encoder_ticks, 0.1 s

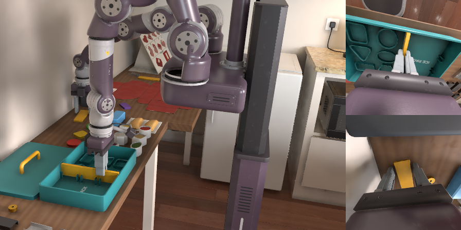R joints 13 95 1 38 1 46 -113, 579 -308 16, 0 1 -100, -99 -16 0, 51. L joints 8 19 86 75 43 0 -51, 292 222 53, 0 0 -100, 1 100 0, 7. Torso joints 827. Base. Camera -103 1238 669, 17 -92 -37, -98 -20 6
2198,3130,2061,2480,2055,2568,763,51,2144,2260,3027,2900,2533,2053,1462,7,827,0,0,2048

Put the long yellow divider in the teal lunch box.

2197,3130,2061,2481,2055,2567,764,51,2143,2272,3042,2871,2533,2053,1464,0,827,0,0,2048
